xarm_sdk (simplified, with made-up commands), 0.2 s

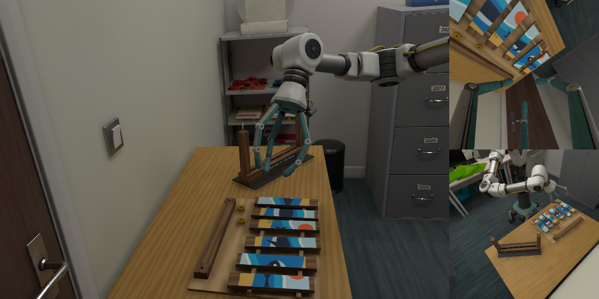R 601 -190 222, 35 49 -80, -19 87 46, 58, tips 0 -36 200, 31 18 200, -31 18 200. Base. Camera 679 574 595, 3 -92 -38, -100 0 -8
arm.set_servo_cartesian([600.9, -190.1, 221.8, 150.3, 23.3, 179.6])
arm.set_gripper_position(284)
arm.move_thumb(0.0, -35.6, 199.7)
arm.move_index(30.8, 17.8, 199.8)
arm.move_middle(-30.8, 17.8, 199.8)
base.move(0.0, 0.0, 0.0)

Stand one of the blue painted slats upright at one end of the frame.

arm.set_servo_cartesian([615.3, -180.2, 212.9, 159.9, 25.0, 193.0])
arm.set_gripper_position(286)
arm.move_thumb(0.0, -35.8, 199.8)
arm.move_index(31.0, 18.1, 199.8)
arm.move_middle(-31.0, 18.1, 199.8)
